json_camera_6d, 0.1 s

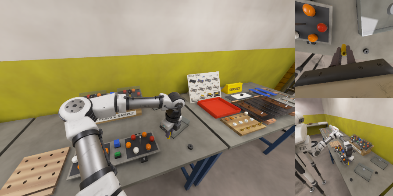R 121 202 548, 0 84 54, 77 -35 53, 16. Base. Camera 582, 0 -85 -53
{"arm": {"position": [0.121, 0.202, 0.548], "rotation": [-0.636, -0.420, 0.647, 0.772, -0.347, 0.533], "gripper": 0.016}, "base": [0.000, 0.000, 0.000]}

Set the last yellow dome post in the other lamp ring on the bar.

{"arm": {"position": [0.067, 0.188, 0.538], "rotation": [-0.713, -0.377, 0.591, 0.701, -0.383, 0.602], "gripper": 0.010}, "base": [0.000, 0.000, 0.000]}
